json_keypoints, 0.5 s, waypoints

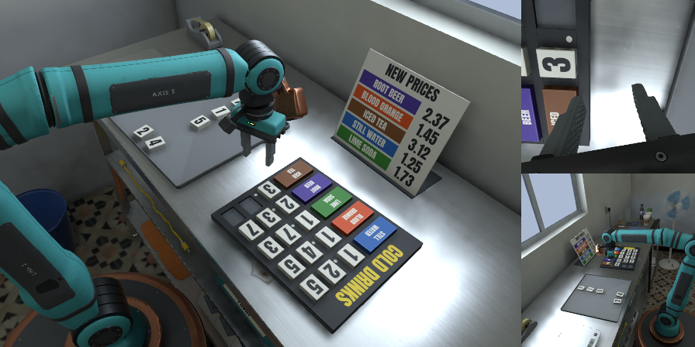R 497 -100 75, 0 -1 -100, -29 96 0, 50. Camera 32 -649 730, 46 54 -70, 76 -65 0
{"arm": {"points": [497.6, -99.0, 195.4, 507.7, -132.9, 75.5, 487.2, -66.4, 75.2]}}

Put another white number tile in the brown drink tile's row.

{"arm": {"points": [552.4, 75.9, 193.8, 582.4, 59.7, 73.6, 521.0, 92.4, 74.0]}}
